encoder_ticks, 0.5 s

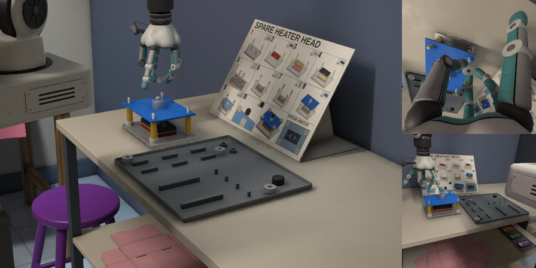R joints -25 49 84 0 48 71, 620 263 135, 0 0 -100, 70 -71 0, 22, tips 0 -18 146, 99 -32 140, 11 15 146, -12 16 146, -98 -32 141. Torso joints 779. Base. Camera -484 -1125 645, 63 69 -36, 74 -67 1
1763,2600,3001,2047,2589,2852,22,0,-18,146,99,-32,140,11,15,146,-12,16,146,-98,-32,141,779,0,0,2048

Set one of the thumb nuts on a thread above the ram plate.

1763,2625,2993,2047,2572,2851,7,0,-9,142,100,-32,140,6,9,142,-7,8,142,-101,-33,140,780,0,0,2048
